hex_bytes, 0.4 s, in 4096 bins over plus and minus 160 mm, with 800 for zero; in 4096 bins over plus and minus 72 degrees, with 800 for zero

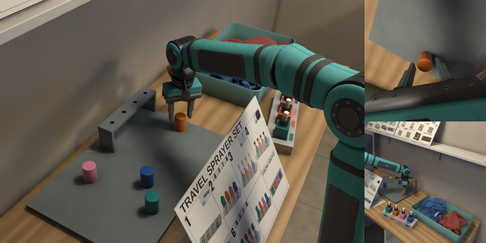R 31 752 955, 0 100 0, -94 0 -33, 50. Base. Camera 824, 3 63 78, 100 -5 0

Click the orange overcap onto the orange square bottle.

8048008808008028078B9800800800
